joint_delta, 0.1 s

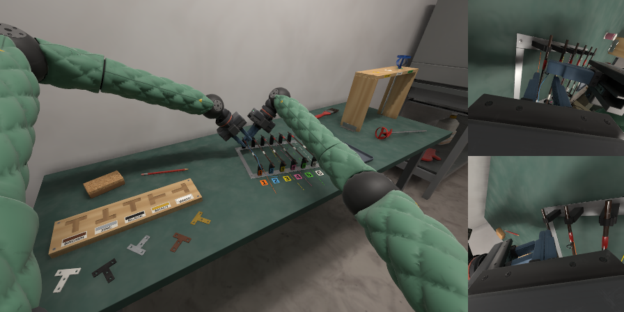R joints 76 -9 -53 41 -89 98 16, 905 284 864, -41 50 -76, 40 -65 -64, 0. L joints -57 131 41 100 -50 28 59, 875 279 867, 38 -52 -77, 46 -61 64, 26. Torso joints 497. Camera 148 39 1278, 78 32 -54, 37 -93 0

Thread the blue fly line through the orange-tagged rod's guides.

R501500502501497487495504 L512492496508500507501510
